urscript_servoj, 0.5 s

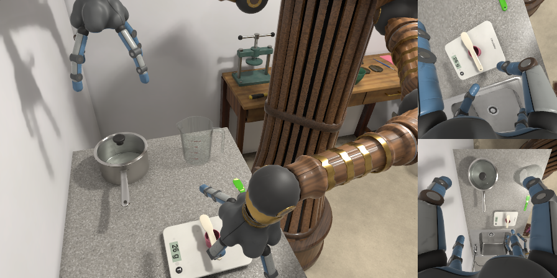R joints 57 108 -80 91 -72 99 127, 701 -363 426, 0 0 -100, 0 100 0, 195, tips 0 -110 179, 109 0 179, 0 109 179, -109 0 179. L joints 21 81 -85 56 98 -89 10, 824 76 141, -19 -26 -95, -90 44 6, 65, tips 0 43 179, 145 0 158, 0 -42 179, -145 0 158. Torso joints 419. Camera 1223 228 783, -68 -39 -62, -50 87 0
servoj([0.9942, 1.8862, -1.3951, 1.5836, -1.2522, 1.7316, 2.2140]) # right
rq_move(0) # right
set_thumb([0.000, -0.110, 0.179]) # right
set_index([0.109, 0.000, 0.179]) # right
set_middle([0.000, 0.109, 0.179]) # right
set_ring([-0.109, 0.000, 0.179]) # right
servoj([0.3579, 1.4181, -1.4752, 0.9822, 1.7180, -1.5603, 0.1696]) # left
rq_move(170) # left
set_thumb([0.000, 0.043, 0.179]) # left
set_index([0.145, 0.000, 0.158]) # left
set_middle([0.000, -0.042, 0.179]) # left
set_ring([-0.145, 0.000, 0.158]) # left
set_torso([0.419])

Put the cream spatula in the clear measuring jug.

servoj([0.9942, 1.8865, -1.3944, 1.5846, -1.2511, 1.7318, 2.2154]) # right
servoj([0.2019, 1.3784, -1.4596, 0.7336, 1.6958, -1.5698, -0.2148]) # left
set_thumb([0.000, 0.043, 0.178]) # left
set_index([0.146, 0.000, 0.158]) # left
set_middle([0.000, -0.042, 0.178]) # left
set_ring([-0.146, 0.000, 0.158]) # left
